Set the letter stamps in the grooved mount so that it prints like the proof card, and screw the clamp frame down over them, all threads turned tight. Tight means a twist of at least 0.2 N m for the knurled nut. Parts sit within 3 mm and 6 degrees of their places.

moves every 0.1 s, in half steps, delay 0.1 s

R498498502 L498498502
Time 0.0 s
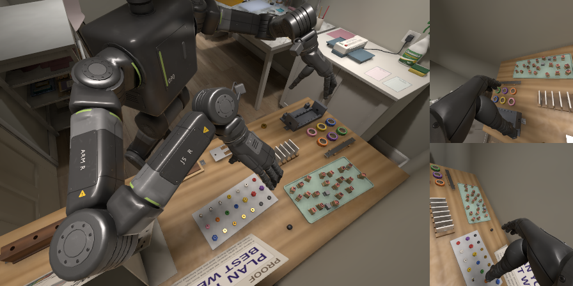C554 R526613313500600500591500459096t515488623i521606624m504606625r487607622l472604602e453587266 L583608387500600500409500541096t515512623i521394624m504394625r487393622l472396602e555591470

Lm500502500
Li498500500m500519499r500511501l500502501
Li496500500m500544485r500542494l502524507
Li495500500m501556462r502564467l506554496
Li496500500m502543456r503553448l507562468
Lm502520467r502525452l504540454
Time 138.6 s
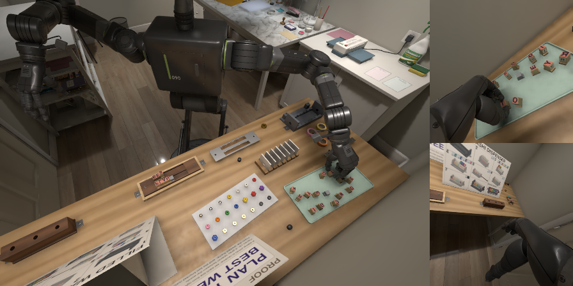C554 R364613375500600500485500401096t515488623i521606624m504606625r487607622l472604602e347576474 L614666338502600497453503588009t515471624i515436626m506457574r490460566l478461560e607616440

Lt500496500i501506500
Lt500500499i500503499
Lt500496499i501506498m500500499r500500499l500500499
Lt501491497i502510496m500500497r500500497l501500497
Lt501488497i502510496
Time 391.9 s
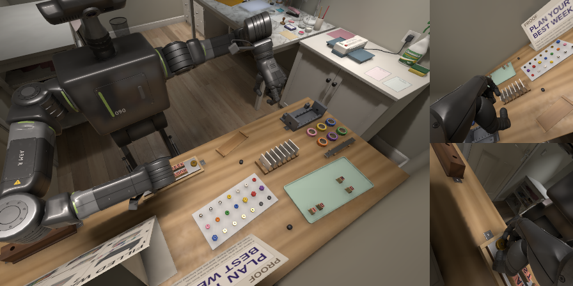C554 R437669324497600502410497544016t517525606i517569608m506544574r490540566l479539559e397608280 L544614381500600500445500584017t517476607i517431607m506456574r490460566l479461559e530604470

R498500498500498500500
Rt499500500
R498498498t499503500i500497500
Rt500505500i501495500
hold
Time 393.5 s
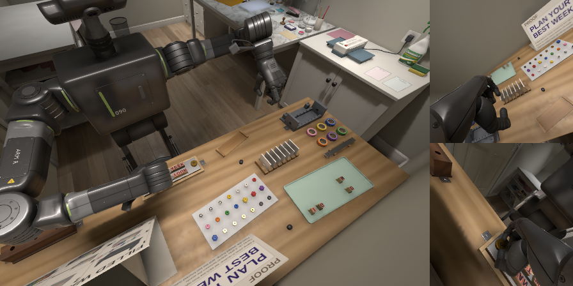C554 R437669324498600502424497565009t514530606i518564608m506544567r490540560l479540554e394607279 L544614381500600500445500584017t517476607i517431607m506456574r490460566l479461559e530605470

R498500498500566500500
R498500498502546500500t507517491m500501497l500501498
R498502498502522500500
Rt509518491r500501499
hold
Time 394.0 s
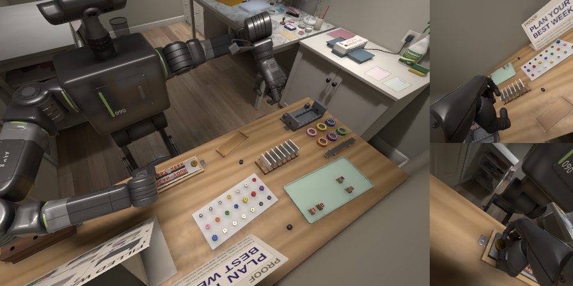C554 R437669324499600503453497588009t512530606i519563608m506545563r490541557l478541552e383608277 L544614382500600500445500584017t517476607i517431607m506456574r490460566l479461559e530605470

Rl500501499
R498502498500512500500r499501499
R498502498500534500500e471496497
R498502498500552500500
R498502498502560500500
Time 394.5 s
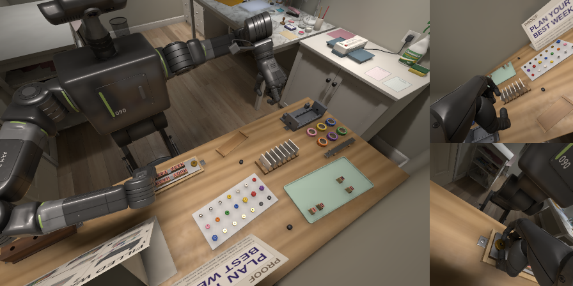C554 R438669324499600503464497593009t512530606i519563608m506545563r490542556l478542551e380608277 L544614382500600500445500584017t517476607i517431607m506456574r490460566l479461559e530605470

R500502498502560500500t510518490r500501500
R498502498502560500500
R496500499500550500500e452494503
Rt510518490i502485492
hold
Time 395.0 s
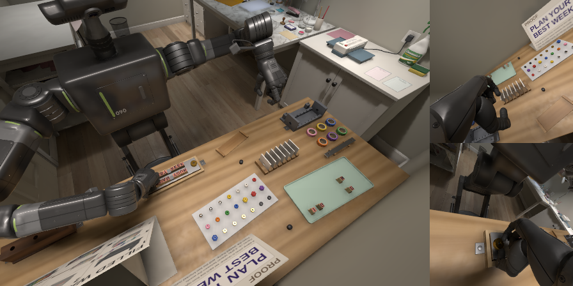C554 R439669324501600503505497600008t513531606i518562607m506545563r490543556l478542551e368608277 L544614382500600500445500584017t517476607i517431607m506456574r490460566l479461559e531605470

hold
hold
R488500502t505509497i501493497
Rt500499500i500499500
Rt500498500i500501500
Rt500497501i500502500
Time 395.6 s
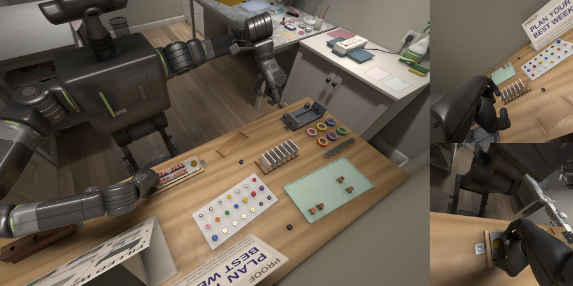C554 R439669323501600503509497600007t513531607i518562608m506545563r490543556l478542551e367607277 L544614381500600500445500584017t517476607i517431607m506456574r490460566l479461559e531604470

Rt501497500i500502499
R496500501500500500500t501497500i500502499
Rt502495499i499505499m500499504r500498503l500499503
Rt503495499i499505500m500498507r500497504
Rt503497500i499503501m500499509r500498507l501498506
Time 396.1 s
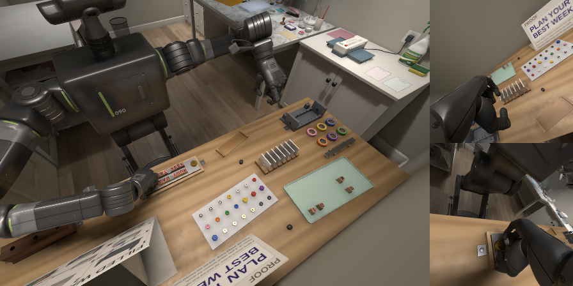C554 R438669324501600503510497599015t514525606i517567607m506544565r490542557l478541552e366607277 L544614381500600500445500584017t517476607i517431607m506456574r490460566l479461559e530605470

Rt502500500l501499503
R498500500500474500500t501502500m500501504r500500504
R498500500500430500500m500500503r500500502l500500502
R498500502500390500500m500500502r500500502e610502501
R500498500500374500500r500500502
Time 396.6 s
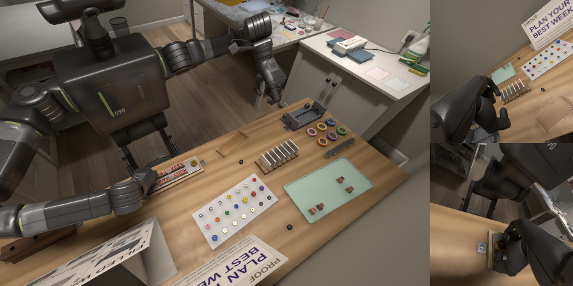C554 R437669324500600503482497598016t516525606i517569608m506543574r490540564l478539557e371608277 L544614382500600500445500584017t517476607i517431607m506456574r490460566l479461559e530605470

R498498500500370502500l500500502e625488516
R496498501500370502500
R496498499498394500500
R496498499500440500500l501500501
R498498498498480500500
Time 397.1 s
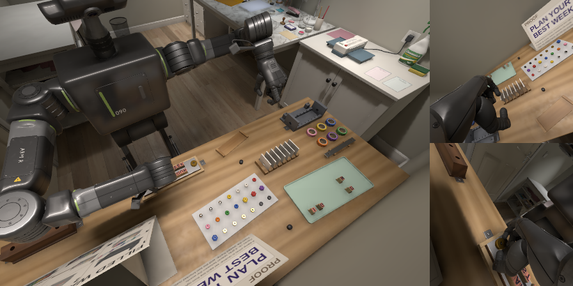C554 R437669324497600502409497541016t516525606i517569608m506543574r490540566l478539559e397607280 L544614382500600500445500584017t517476607i517431607m506456574r490460566l479461559e530605470

hold
hold
hold
hold
hold
R496500501
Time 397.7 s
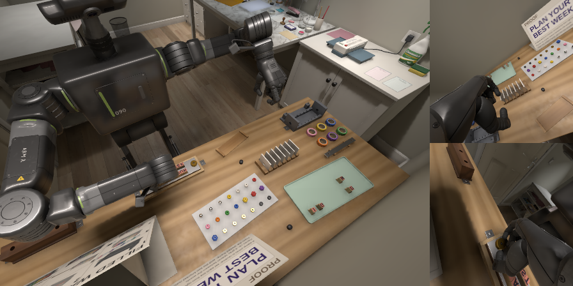C554 R437669324497600501407496538016t516525606i517569608m506543574r490540566l479539560e399607281 L544614382500600500445500584017t517476607i517431607m506456574r490460566l479461559e530605470

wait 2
R498498498
hold
Rt501502501i501497500
Rt501504501i501495500
Rt501504500i501495500
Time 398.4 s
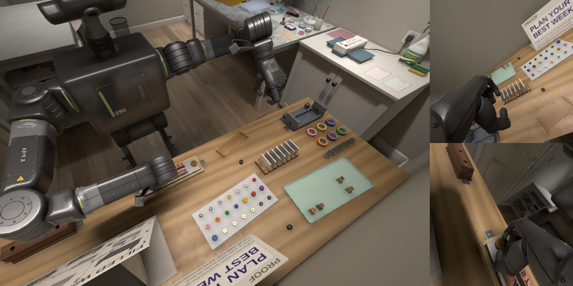C554 R437669324497600501407497538014t517526606i517568608m506543574r490540566l479539560e399607280 L544614381500600500445500584017t517476607i517431607m506456574r490460566l479461559e530605470

Rt500503500i500495500
Rt500498499i500499499
Rt500505497i501493496m500500498r500500499l500500499
Rt501512494i502487493m500500497r500500497l500500497
Rt502518492i503483491m500500497
R498498500500504500500m500500497r500500497
R498498500500522500500t502518492i503482491m500500497r500500497l501501498e489494496
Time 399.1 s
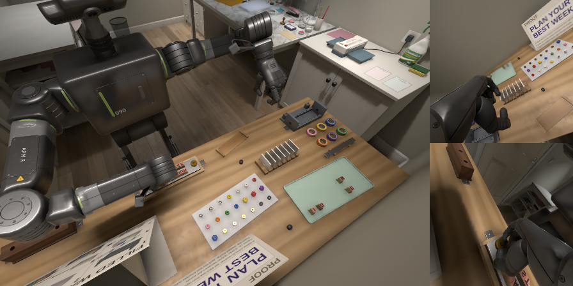C554 R437669324497600501408497538010t517529606i518563607m506543572r490540563l479539557e399607280 L544614381500600500445500584017t517476607i517431607m506456574r490460566l479461559e530605470

R500500498502542500500m500500497l501501498
R500500498502556500500t502518491m500500497r500500497l501501498
R497500494500556500500i497483489m500500497r500500497l500500498
R495500495500538500500
R495500497t505518491i496483489m500500497r500501497l500500498
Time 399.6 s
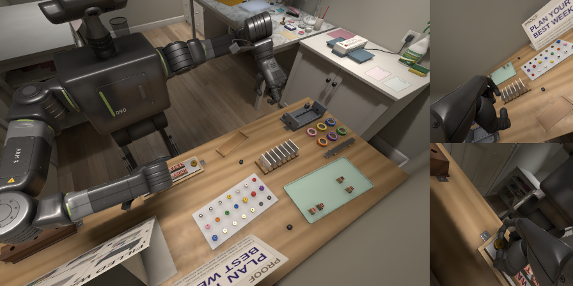C554 R437669325498600502424497565008t516529607i526562609m506543567r490540560l479540554e392607279 L544614382500600499445500584017t517476607i517431607m506456574r490460566l479461559e531604470

hold
hold
Rt509518490m500501498r500501499l500501499
R498502498500512500500
R498502498500532500500
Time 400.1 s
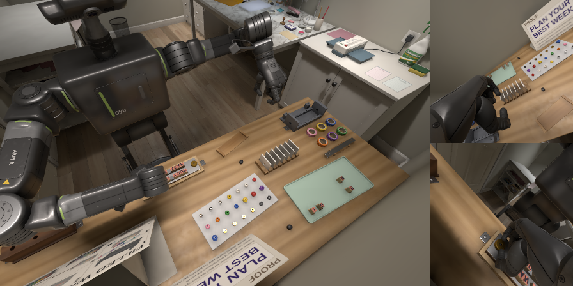C554 R437669325498600503429497570009t514530607i517563608m506544564r490541557l479541552e390607278 L544614382500600500445500584017t517476607i517431607m506456574r490460566l479461559e530605470

R497502496500548500500i504483490m500501500r499501499l500501499e458500493
R495502497500556500500
R493502495500556500500
R493500495502556500500
R493500495502544502500
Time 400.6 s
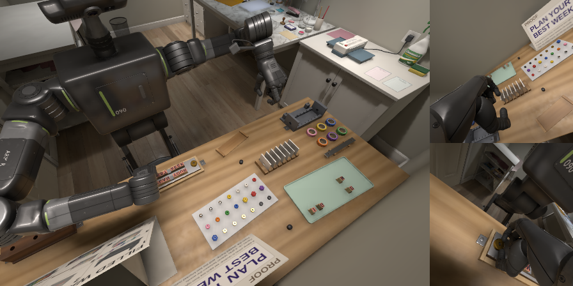C554 R438669325499600503456497590008t512530606i518562607m506545563r490542556l478542551e382608277 L544614382500600500445500584017t517476607i517431607m506456574r490460566l479461559e530604470

R493500495502526502500t511518490r500501500
hold
R491502497500504500500
R491502497
hold
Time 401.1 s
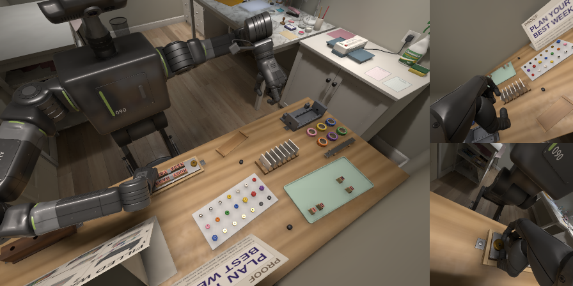C554 R438669324500600503474497597007t511531606i518562608m506545563r490543556l478542551e376608277 L544614382500600500445500584017t517476607i517431607m506456574r490460566l479461559e530604470

Rt509514494i502488494
Rt504505498i501496498
Rt500499500i500501500
Rt500498500
Rt500497501i499502500
Rt501496501i499502500
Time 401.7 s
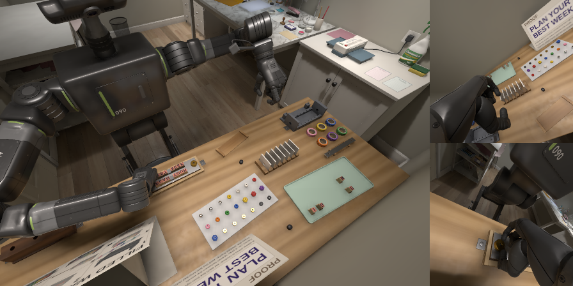C554 R438669324500600503475497597008t509531606i518563608m506545563r490543556l478542551e376608277 L544614381500600500445500584017t517476607i517431607m506456574r490460566l479461559e530604470

Rt502494500i499506500m500499502r500499501l500499501
Rt506494500m500499505r500500503l501498504
Rt507496499m500498507r500498506l500499503
Rt506500500i500501500m500499507r500499504l501498505
R500498498500492500500m500500506r500497504l500500503
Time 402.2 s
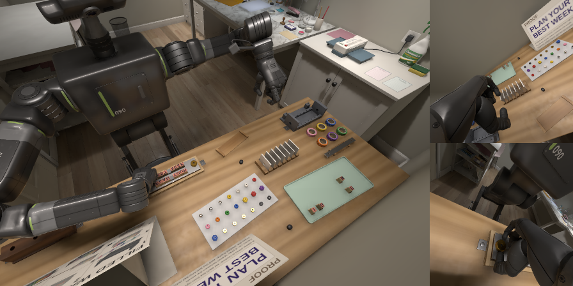C554 R437669324499600503475496597018t515523607i517569608m506543569r490542560l478541554e376609277 L544614381500600500445500584017t517476607i517431607m506456574r490460566l479461559e530604470

R498498498500458500500t501502500r500498504l500500503e543492500
R496498499500418500500l500500502
R496500501500392500500m500500501e600490513
R498498500500392500500m500500501r500501501
R500498498500426500500r500501501l501500501
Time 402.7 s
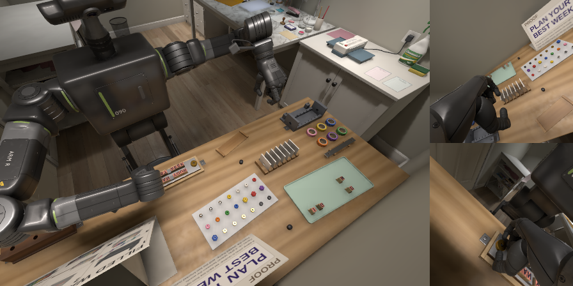C554 R437669324498600503437496578016t517525607i517569608m506544573r490539565l478540558e387608278 L544614382500600500445500584017t517476607i517431607m506456574r490460566l479461559e530605470

Rr500501501
hold
Rl500499501
hold
Rt501505500i500495500
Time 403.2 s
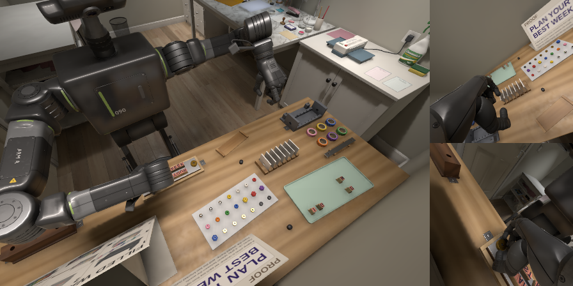C554 R437669324497600502416496553016t517525607i517569608m506544574r490540566l479539559e395607279 L544614381500600500445500584017t517476607i517431607m506456574r490460566l479461559e530604470

hold
R498498500i501495500
Rt500501500i500497500
Rt500504497i501494497m500500499r500500499l501500499
Rt501511494i502488493m500500497r500500497l501500497
Rt502517491i504483490
Rt502516492i503484491m500500497r500500497
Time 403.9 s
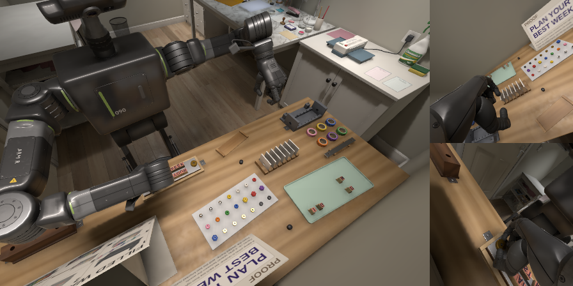C554 R437669324497600502416496554010t517529606i518564607m506544573r490540565l479539559e395607279 L544614381500600500445500584017t517476607i517431607m506456574r490460566l479461559e530604470

R498498498500514500500t501518492i502482491m500500497r500500497l501501497
R497500496500540500500m500500497
R498500500500562500500t504518491i503482490m500500497r500500497e451502488
R500500502500574500500m500500497r500501497l500500498
R501500504500576500500
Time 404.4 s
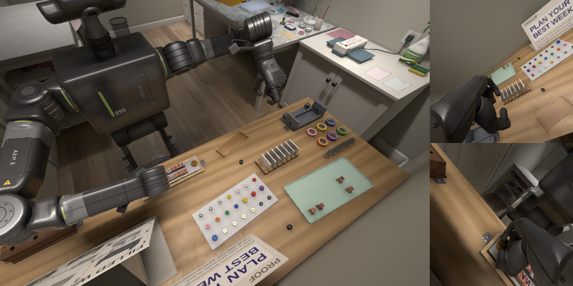C554 R437669324498600503428496570009t512530607i518564608m506544568r490540561l479540555e390607278 L544614381500600500445500584017t517476607i517431607m506456574r490460566l479461559e530604470

R500502502500578500500t509519490m500500497r500501497l500500498e430504492
R500502502500564500500
R501500504502538498500
Rt514519490m500501498r500501499l500501499
hold
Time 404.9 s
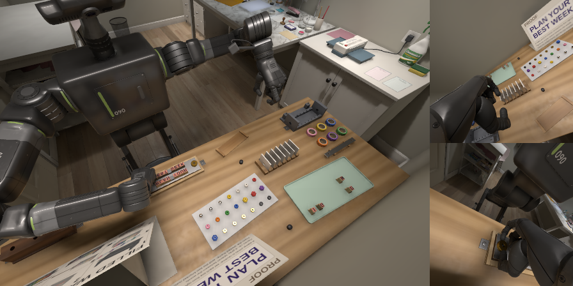C554 R436669323499600503469497595009t508530606i521564608m506544565r490541557l479540552e377608277 L544614381500600500445500584017t517476607i517431607m506456574r490460566l479461559e530605470

hold
R503500504500504500500t508510496i499490495
Rt499500500i500499500m500499501r500499500l500499500
Rt499499500i500501500
Rt499498500i500502500
Rt500497500i500503500
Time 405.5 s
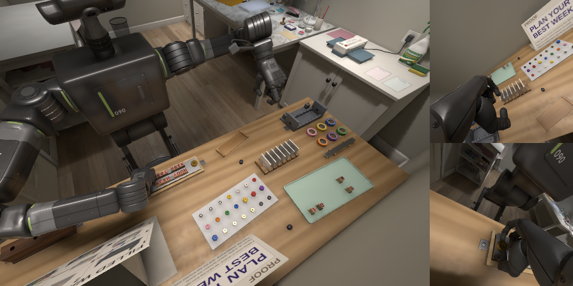C554 R437669324500600504472497596009t508529607i521564608m507544564r491541557l478540551e376608277 L544614381500600500445500584017t517476607i517431607m506456574r490460566l479461559e530605470

Rt499496501i500503500
R498500500t503493501i499507500m500500504r500499502l501499502
Rt506494500i497506499m500500506r500501505l501499505
Rt507497499m500500506r500499505
Rt506499499i497502500m500500506
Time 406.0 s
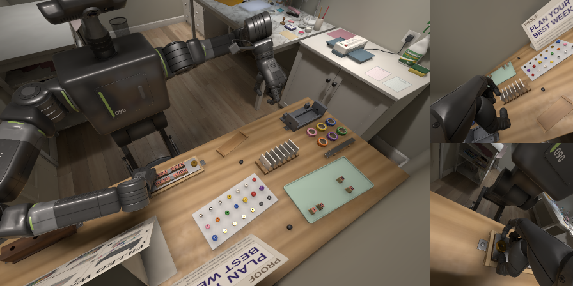C554 R437669324499600503473497596020t510522608i520571608m507544567r491540559l479539553e376608277 L544614382500600500445500584017t517476607i517431607m506456574r490460566l479461559e530605470

R500492498r499500502l500500502
R498480498m500500503r500500502l500500502
R498456498t501500500i499500500r500500502
R498432498m500500501r500500502l500500502
R493404497r500500502e495450497
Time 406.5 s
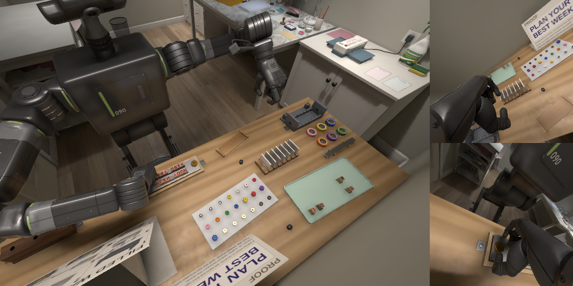C554 R437666324499600504473496596022t516521607i517573608m506544573r490540563l479539558e376607276 L544614381500600500445500584017t517476607i517431607m506456574r490460566l479461559e530605470

R485384495e483438497
R465374488e465434500
R440382482r500500501e440444505
R416412474e414462509
R401452471e401482516
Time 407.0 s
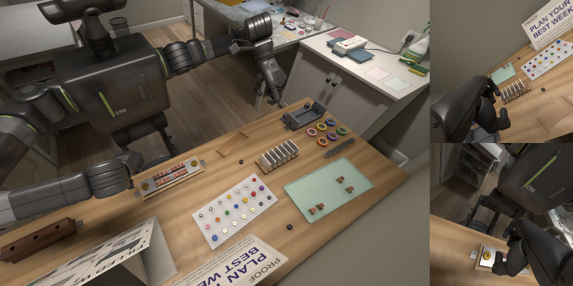C554 R431640322500600503473497596022t516521607i516573608m506544574r490540565l478539559e369593276 L544614382500600500445500584017t517476607i517431607m506456574r490460566l479461559e530605470

R406486472
R425498477
R453500486
R478500492
hold
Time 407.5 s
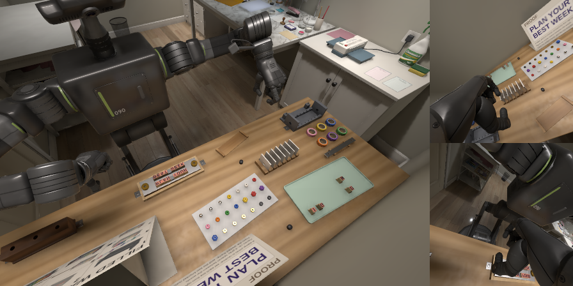C554 R413634317500600503473497596022t516521607i516573608m506544574r490540566l479539559e348592280 L544614382500600500445500584017t517476607i517431607m506456574r490460566l479461559e530605470

hold
hold
hold
hold
hold
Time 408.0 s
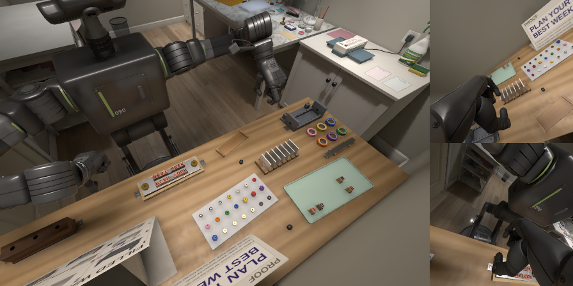C554 R412634317500600503473497596022t516521607i516573608m506544574r490540566l479539559e348592280 L544614382500600500445500584017t517476607i517431607m506456574r490460566l479461559e530605470

hold
hold
hold
hold
hold
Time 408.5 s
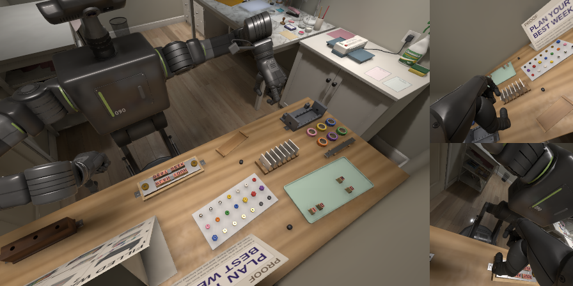C554 R412634317499600503473497596022t516521607i516573608m506544574r490540566l479539559e348592280 L544614382500600500445500584017t517476607i517431607m506456574r490460566l479461559e530605470

done
